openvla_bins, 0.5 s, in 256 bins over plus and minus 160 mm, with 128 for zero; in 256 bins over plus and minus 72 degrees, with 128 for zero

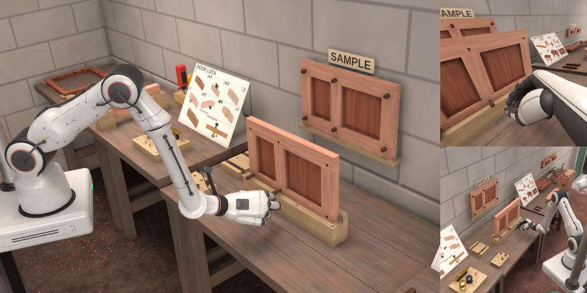R 153 192 1666, 43 21 88, 90 -9 -43, 2, tips 23 56 176, 34 78 177, 8 80 178, -14 61 79, -31 60 72. Base. Camera 1044, -10 -88 -46

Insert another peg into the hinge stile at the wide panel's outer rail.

195 162 51 174 170 134 0 127 128 128 128 128 128 128 128 128 128 128 128 128 128 128 128 128 128
